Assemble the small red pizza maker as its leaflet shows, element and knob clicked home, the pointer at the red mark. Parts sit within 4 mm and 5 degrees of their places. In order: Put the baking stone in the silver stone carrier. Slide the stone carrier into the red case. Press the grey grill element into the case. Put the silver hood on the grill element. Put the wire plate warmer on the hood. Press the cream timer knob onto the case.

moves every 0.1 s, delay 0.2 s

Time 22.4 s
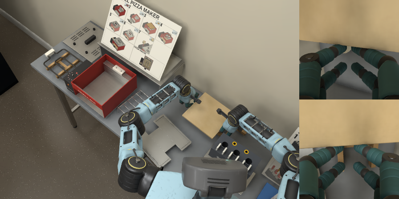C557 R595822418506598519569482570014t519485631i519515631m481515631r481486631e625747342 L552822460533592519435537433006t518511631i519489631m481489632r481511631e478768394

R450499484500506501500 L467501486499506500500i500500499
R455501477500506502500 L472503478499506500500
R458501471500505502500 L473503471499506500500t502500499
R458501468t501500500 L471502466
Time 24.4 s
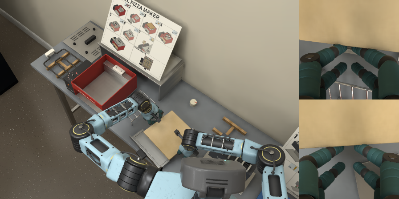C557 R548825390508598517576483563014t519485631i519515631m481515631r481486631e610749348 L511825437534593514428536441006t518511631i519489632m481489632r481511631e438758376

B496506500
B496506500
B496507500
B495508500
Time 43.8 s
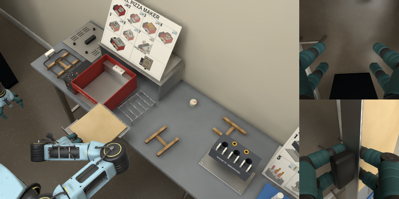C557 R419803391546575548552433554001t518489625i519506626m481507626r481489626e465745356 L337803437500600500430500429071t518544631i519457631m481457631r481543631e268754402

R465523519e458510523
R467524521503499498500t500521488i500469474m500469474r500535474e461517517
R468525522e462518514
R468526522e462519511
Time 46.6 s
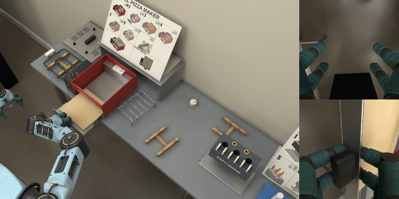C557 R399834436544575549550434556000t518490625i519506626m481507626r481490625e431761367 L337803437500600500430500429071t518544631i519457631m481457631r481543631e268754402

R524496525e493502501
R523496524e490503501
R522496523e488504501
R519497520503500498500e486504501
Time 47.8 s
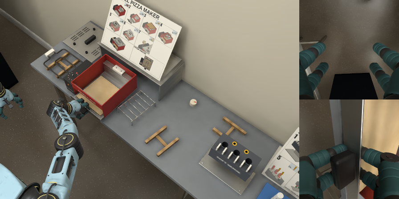C557 R417836457544576548551435556000t518490624i519506626m481507626r481491625e425763367 L337803437500600500430500429071t518544631i519457631m481457631r481543631e268754402

R500498498t500514494i500475482m500474482r500526484
Rt500505498i500491495m500490495r500510496
Rt500499500i500501500m500501500r500499500
Rt500497500i500503500m500503500r500497500
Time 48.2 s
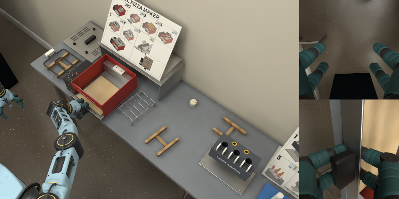C557 R417836457544576548551435556000t518490624i519506626m481507626r481490625e425763367 L337803437500600500430500429071t518544631i519457631m481457631r481543631e268755402

Rt500496500i500504500m500504500r500496500
Rt500484504i500520502m500519502r500485503
Rt500480505i500525503m500524503r500481504
Rt500477505i500529504m500526504r500478505
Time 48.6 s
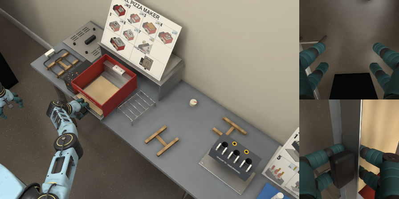C557 R417836457545575549550434556008t518485625i519509626m481510626r481485626e424763367 L337803437500600500430500429071t518544631i519457631m481457631r481543631e269755402

R502500498t500492503i500515503m500513503r500489503
Rt500501501i500503501m500503501r500498501
hold
Ri500496500m500497500r500503500
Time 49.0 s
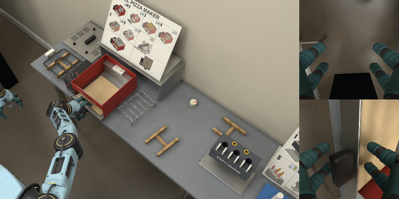C557 R417836457545575549550434555053t518466631i519535631m481534631r481466631e424763367 L337803437500600500430500429071t518544631i519457631m481457631r481543631e269755402

hold
hold
R499498497
R496493493
R491488487
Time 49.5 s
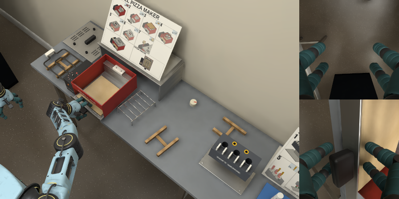C557 R417836457545575549550434556046t518469631i519531631m481531631r481469631e425763367 L337803437500600500430500429071t518544631i519457631m481457631r481543631e269755402

R485484479501499499500
R480484472502499498500
R477491468503499497500e512491500
R478499469504499497500
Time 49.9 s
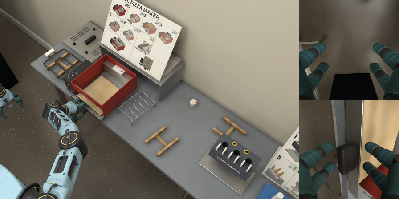C557 R412831451545574550549433555046t518469631i519531631m481531631r481469631e431760368 L337803437500600500430500429071t518544631i519457631m481457631r481543631e269755402

R483512476503499497500
R491521486
R501520498
R508513507
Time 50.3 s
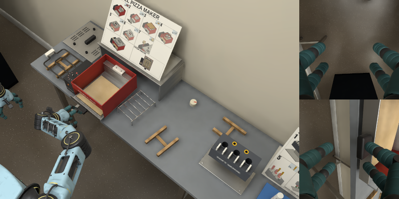C557 R406834443547570554546429553046t518469631i519531631m481531631r481469631e432761367 L337803437500600500430500429071t518544631i519457631m481457631r481543631e269755402

R513506512
R514501514
R514500513i500502501m500502501
R511499511m500503501
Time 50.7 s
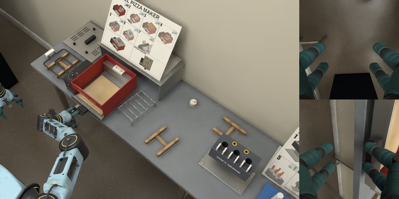C557 R409837446547570554546429553044t518469631i519529630m481529630r481469631e429763367 L337803437500600500430500429071t518544631i519457631m481457631r481543631e269755402

R508499508i500503501
R506499505m500504501
R502499500i500504501
R499500496m500506501
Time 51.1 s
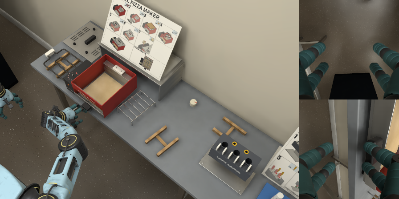C557 R412837450547570554546429553043t518469631i519528631m481528631r481469631e429763367 L337803437500600500430500429071t518544631i519457631m481457631r481543631e269755403

R496500493i500506501e500497501
R494499491i500506500m500506500
R495499492i500502500
Ri500499499m500499499
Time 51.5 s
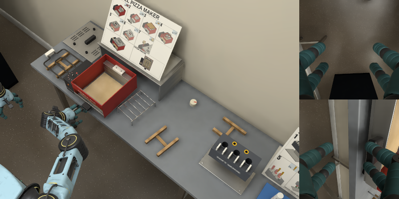C557 R411838448547570554546429553048t518469631i519533632m481533632r481469631e429763367 L337803437500600500430500429071t518544631i519457631m481457631r481543631e269755403

Rm500497500
Ri500498500
hold
hold
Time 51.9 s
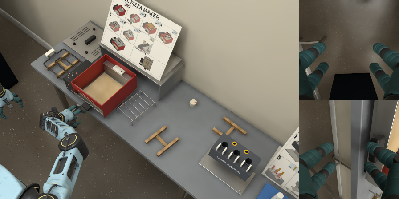C557 R410837447547570554546429553047t518469631i519532631m481532631r481469631e429763367 L337803437500600500430500429071t518544631i519457631m481457631r481543631e269755402

hold
hold
R501498498
hold
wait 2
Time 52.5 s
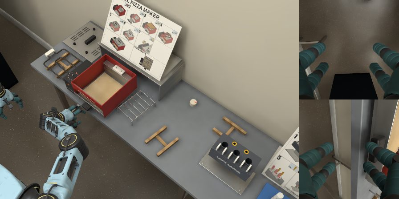C557 R410837447547570554546429553047t518469631i519532631m481531631r481469631e430762367 L337803437500600500430500429071t518544631i519457631m481457631r481543631e269755402

R497490495 L503505494499497499500
R494480490500499501500 L505513488497493497500
R497465485498497501500 L509525479495488494500
R505454481497493502500t500494500i500506500m500506500r500494500e538467501 L512533473493484491500
R519453475494487502500t500482500i500518500m500518500r500482500 L514536470493483490500
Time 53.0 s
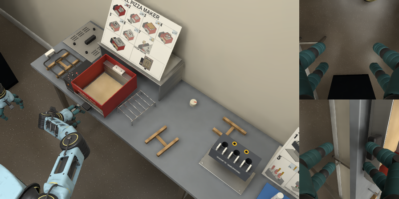C557 R409833445546571554546429554047t518469631i519532631m481531631r481469631e434759367 L338806435502600498434500425071t518544631i519457631m481457631r481543631e268755401

R533458468491480504500t500471500i500529500m500529500r500471500 L514534471494483490500
R541464464488476504500t500474500i500527500m500527500r500473500 L511526476495487492500
R544466463487474505500i500518499 L507517484497491494500
R544467464486474504500m500509499e560465451 L503509491e497499497
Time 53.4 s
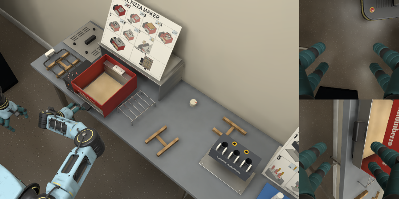C557 R416818436533576556537435567087t518448632i519550632m481550632r481450632e458745361 L343819425515599491450500413071t518544631i519457631m481457631r481543631e265756398

R544467464486474504500e551467447 Le500499500
R543468464486474503500e542471445
R543467464486474502500
R543467464486474501500
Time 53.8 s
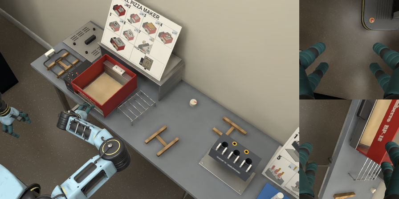C557 R429808425514585551518447583109t518437631i519563631m481563631r481437631e474736347 L344823422519598490455500411071t518544631i519457631m481457631r481543631e264756397

R543467464486473500500
R542468465486473499500
R542468465486473497500
R542468465486473496500
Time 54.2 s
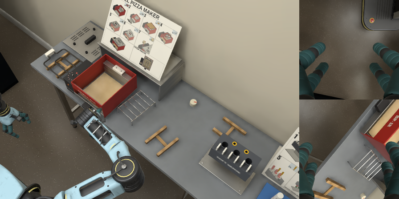C557 R446795411497593537485463592110t518437631i519563631m481563631r481437631e486729324 L344823422519598490455500411071t518544631i519457631m481457631r481543631e264756397

R542468464486473495500e504492476 L500499499
R542468465487473494500e502490480
R541469465487473493500
R539470466488474493500
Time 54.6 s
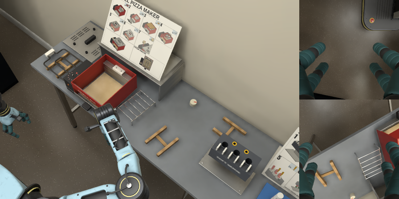C557 R461783398493598520453479586110t518437631i519563631m481563631r481437631e488726313 L344822422519598490455500411071t518544631i519457631m481457631r481543631e264756397

R537472468489477493500
R529478474491482494500
R520485482493487495500
R510492490
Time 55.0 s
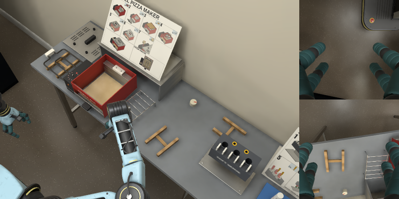C557 R473774387496600507430493571110t518437631i519563631m481563631r481437631e489725308 L344822422519598490455500411071t518544631i519457631m481457631r481543631e264756397

R504496495
hold
hold
hold
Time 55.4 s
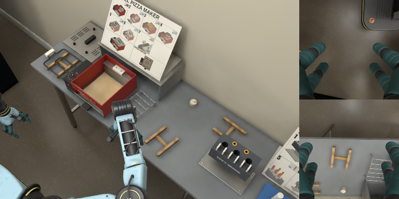C557 R479770383500600501422500563110t518437631i519563631m481563631r481437631e489724307 L344822422519598490455500411071t518544631i519457631m481457631r481543631e264756397

hold
hold
R499500500 L499501500
L498501500
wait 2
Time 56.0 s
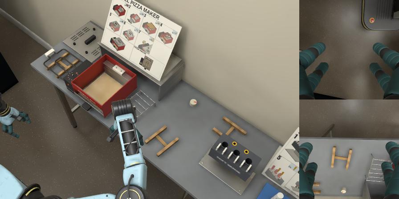C557 R479770383500600500422500563110t518437631i519563631m481563631r481437631e489724307 L344823422519598490455500411071t518544631i519457631m481457631r481543631e264756397

hold
B500501500
B504503498
B510506496
B518511493
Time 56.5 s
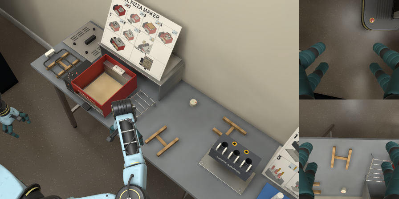C557 R479770383500600500422500563110t518437631i519563631m481563631r481437631e489724307 L344823422519598490455500411071t518544631i519457631m481457631r481543631e264756397

L500501502 B525515490
B532519488
B538523486
B543526483
